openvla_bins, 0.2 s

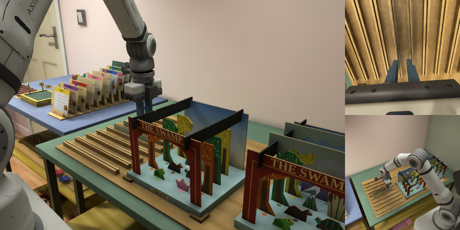R -84 14 913, 2 94 35, 68 -26 68, 18. Base. Camera 411, -1 -94 -34

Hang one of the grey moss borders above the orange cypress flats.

124 136 131 128 128 128 42 128 128 128
